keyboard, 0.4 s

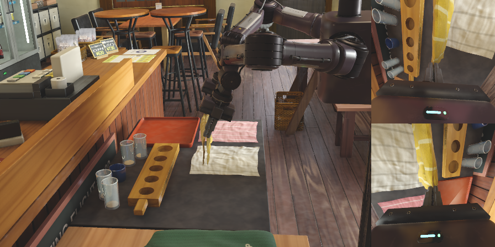R 61 568 1625, -38 93 2, -92 -38 6, 2. L 48 570 1402, -37 93 2, 93 37 -6, 2. Base. Camera 744, -2 35 94, 100 5 0

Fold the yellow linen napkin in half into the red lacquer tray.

R> w1 x2 L> w1 x2 B 31 -114 2.2
